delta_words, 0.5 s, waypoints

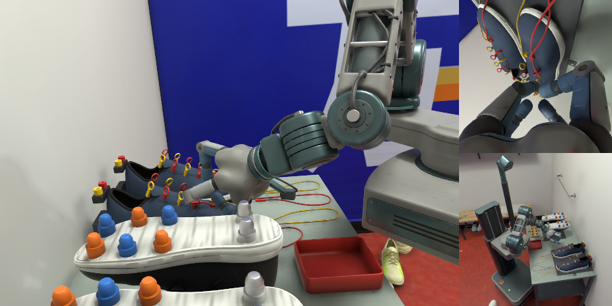R -69 305 624, -66 52 54, -67 -9 -74, 4, tips 0 -3 159, 21 0 124, 0 20 124, -20 0 125. Base. Camera 433, -2 34 94, 100 7 0

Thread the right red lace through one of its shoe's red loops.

R open 15t500469508i500500500m500492504r500500501 B500500500
